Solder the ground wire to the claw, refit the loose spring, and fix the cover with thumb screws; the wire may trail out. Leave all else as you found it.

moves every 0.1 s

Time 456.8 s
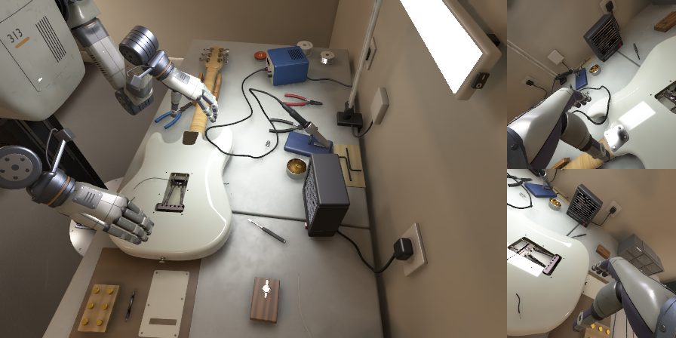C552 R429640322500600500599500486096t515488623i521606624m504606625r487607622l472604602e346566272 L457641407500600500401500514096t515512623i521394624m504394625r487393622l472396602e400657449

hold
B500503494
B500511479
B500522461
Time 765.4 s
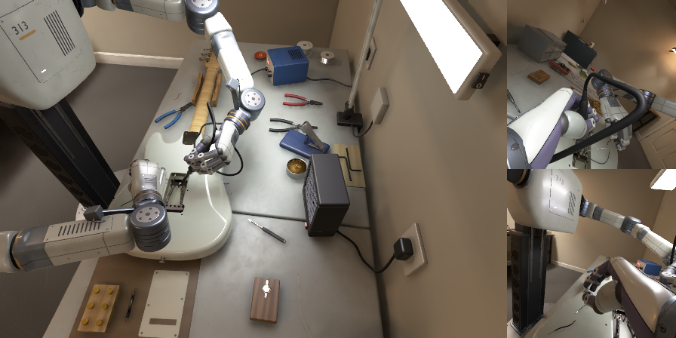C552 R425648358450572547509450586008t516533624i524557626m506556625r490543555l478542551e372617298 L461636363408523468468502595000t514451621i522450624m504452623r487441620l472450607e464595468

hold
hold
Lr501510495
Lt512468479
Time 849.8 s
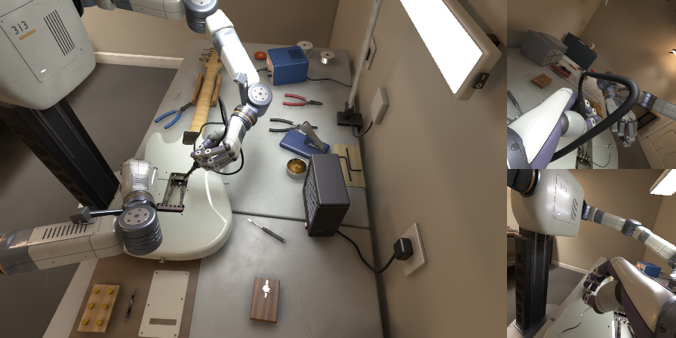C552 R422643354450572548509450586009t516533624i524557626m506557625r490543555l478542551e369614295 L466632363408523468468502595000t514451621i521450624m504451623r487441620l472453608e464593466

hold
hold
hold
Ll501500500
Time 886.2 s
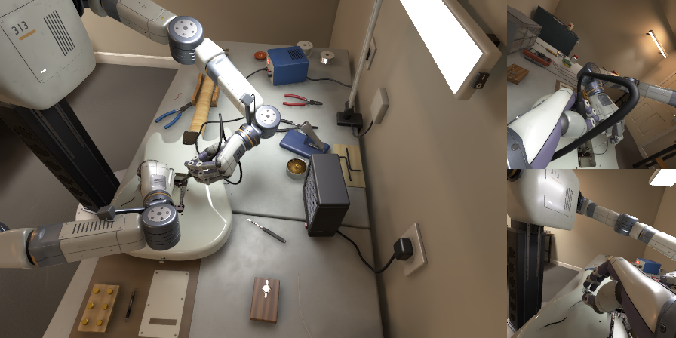C552 R429652360450572547509450586009t515533624i524556626m506557625r490543555l478542551e376619300 L462637360403524495496502600000t514451621i521450624m504451623r487441620l472453608e455603441

hold
hold
hold
hold
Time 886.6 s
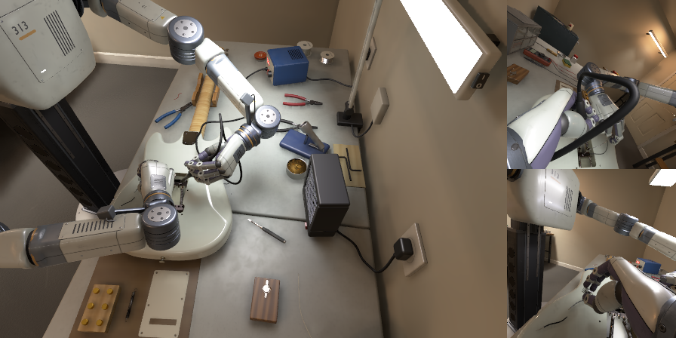C552 R429652360450572547509450586009t515533624i524556626m506557625r490543555l478542551e376619300 L462637360403524495496502600000t514451621i521450624m504451623r487441620l472453608e455603441

R500501500
hold
R501501500
hold
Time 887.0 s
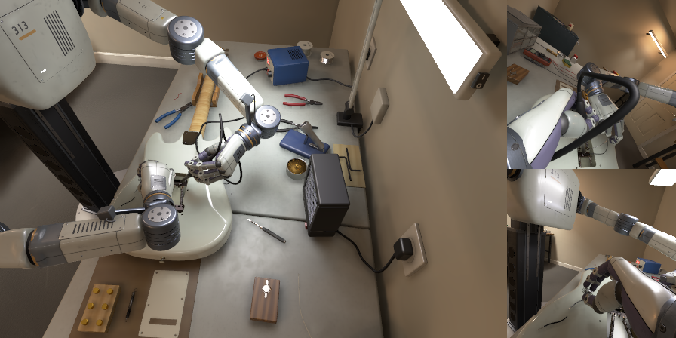C552 R429652360450572548509450586009t515533624i524556626m506556625r490543555l478542551e376619300 L462637360403524495496502600000t514451621i521450624m504451623r487441620l472453608e455603441

R501500501
hold
hold
R501501500
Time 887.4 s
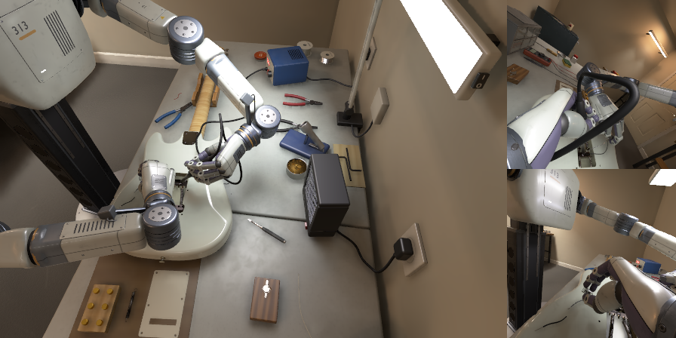C552 R429652360450572547509450586009t515533624i524556626m506556625r490543555l478542551e377619300 L462637360403524495496502600000t514451621i521450624m504451623r487441620l472453608e455603441

Rt501512497
hold
hold
hold
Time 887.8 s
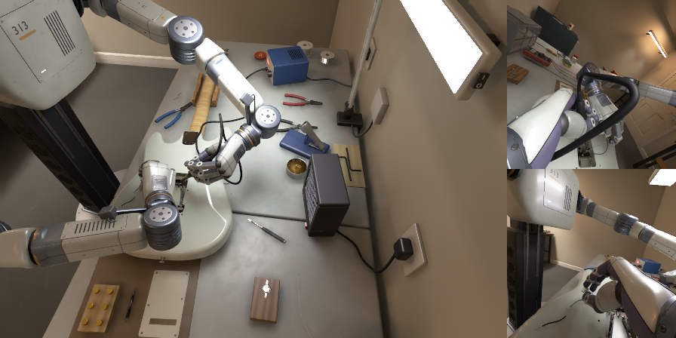C552 R429652360450572547509450586008t516533625i525556626m506556625r490543555l478542551e377619301 L462637360403524495496502600000t514451621i521450624m504451623r487441620l472453608e455603441

hold
hold
hold
hold
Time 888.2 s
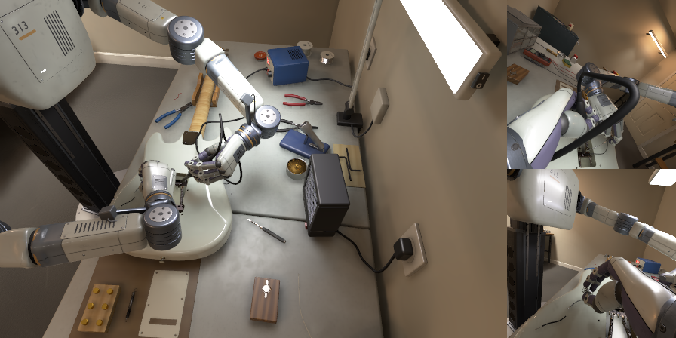C552 R429652360450572547509450586008t516533625i525556626m506556625r490543555l478542551e377619301 L462637360403524495496502600000t514451621i521450624m504451623r487441620l472453608e455603441

hold
hold
hold
hold
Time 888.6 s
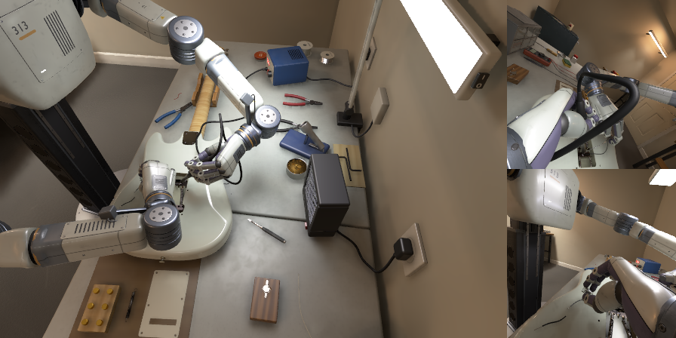C552 R429652360450572547509450586008t516533625i525556626m506556625r490543555l478542551e377619301 L462637360403524495496502600000t514451621i521450624m504451623r487441620l472453608e455603441

hold
R500501501
hold
hold
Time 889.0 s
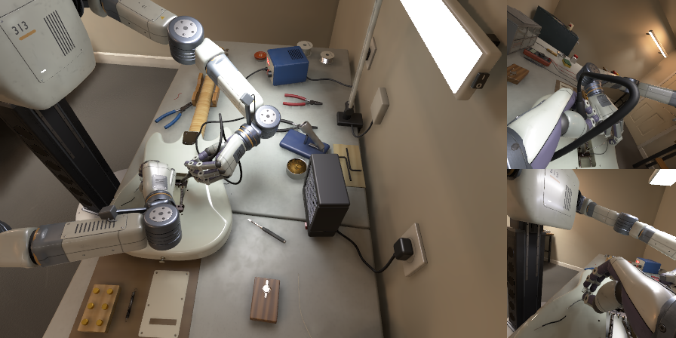C552 R429652360450572547509450586008t516533625i525557626m506556625r490543555l478542551e377619301 L462637360403524495496502600000t514451621i521450624m504451623r487441620l472453608e455603441

hold
hold
R500501501
hold
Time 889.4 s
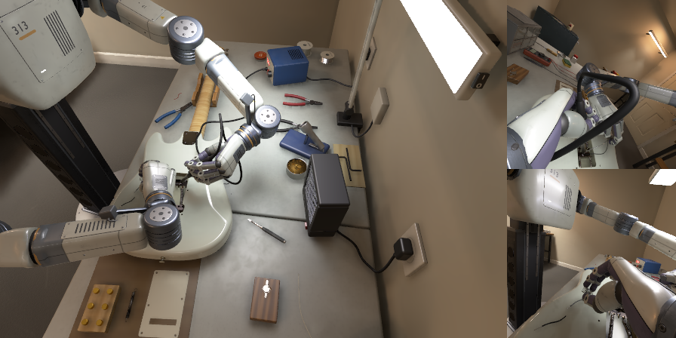C552 R429652360450572547509450586008t516533625i525557626m506556625r490543555l478542551e377619301 L462637360403524495496502600000t514451621i521450624m504451623r487441620l472453608e455603441

hold
hold
hold
hold
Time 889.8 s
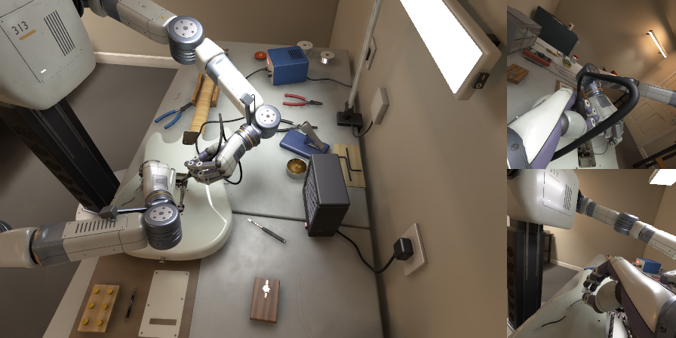C552 R429653360450572547509450586008t516533625i525557626m506556625r490543555l478542551e377620301 L462637360403524495496502600000t514451621i521450624m504451623r487441620l472453608e455603441

hold
hold
hold
hold
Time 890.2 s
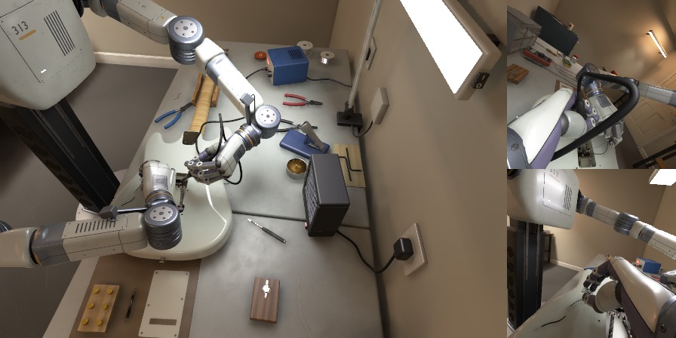C552 R429653360450572547509450586008t516533625i525557626m506556625r490543555l478542551e377620301 L462637360403524495496502600000t514451621i521450624m504451623r487441620l472453608e455603441

hold
Rt502512496m500496498
hold
hold
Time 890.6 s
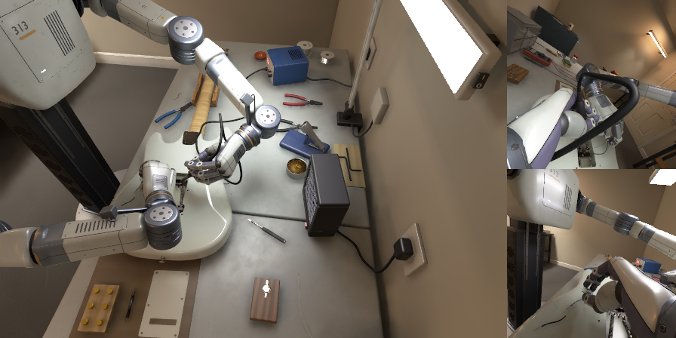C552 R429653360450572547509450586008t516533624i525557626m507557625r490543555l478542551e377620301 L462637360403524495496502600000t514451621i521450624m504451623r487441620l472453608e455603441

hold
hold
hold
hold
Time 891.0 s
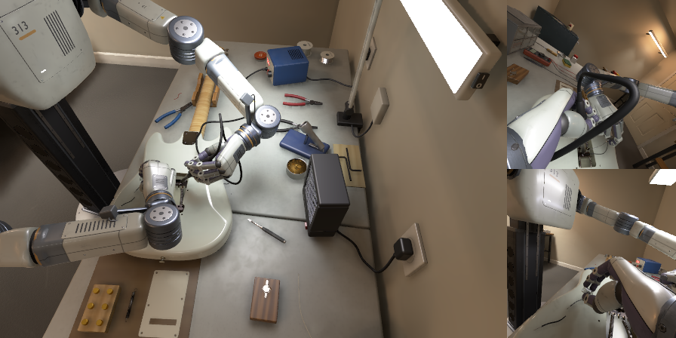C552 R429653360450572547509450586008t516533624i525557626m507557625r490543555l478542551e377620301 L462637360403524495496502600000t514451621i521450624m504451623r487441620l472453608e455603441

hold
hold
hold
hold
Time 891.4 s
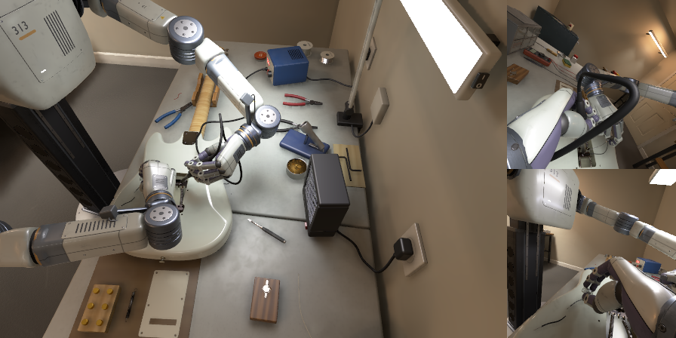C552 R429653360450572547509450586008t516533624i525557626m507557625r490543555l478542551e377620301 L462637360403524495496502600000t514451621i521450624m504451623r487441620l472453608e455603441

hold
hold
hold
hold
